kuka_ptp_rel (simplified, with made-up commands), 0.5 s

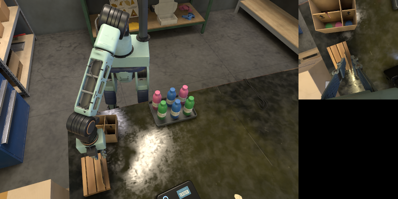R joints -7 52 -25 77 23 57 -32, 621 -81 966, -1 0 -100, -16 99 0, 22. Torso joints 443. Base. Camera 909 104 1747, -60 5 -80, 6 100 2

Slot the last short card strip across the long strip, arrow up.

PTP_REL {A1 3.87, A2 13.14, A3 2.09, A4 -23.00, A5 -0.70, A6 8.33, A7 1.80}
